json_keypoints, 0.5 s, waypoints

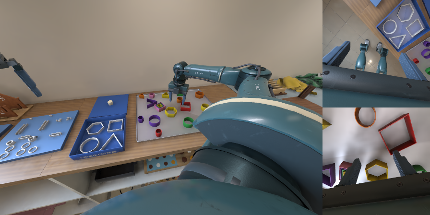R 404 -530 67, 0 0 -100, -94 -34 0, 72. L 511 57 323, 0 0 -100, 0 -100 0, 110. Base. Head -46 40. Camera 89 -61 480, 53 -55 -64, -72 -70 0
{"right": {"points": [404.4, -530.3, 186.9, 447.8, -514.8, 66.9, 361.0, -545.7, 66.9]}, "left": {"points": [511.5, 56.8, 442.7, 511.4, -8.2, 322.7, 511.4, 121.8, 322.7]}, "base": [0.0, 0.0, 0.000], "head": [-0.799, 0.700]}

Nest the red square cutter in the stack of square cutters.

{"right": {"points": [362.0, -575.2, 174.4, 398.9, -548.3, 54.2, 324.6, -602.9, 54.6]}, "base": [0.1, 0.2, 0.000]}
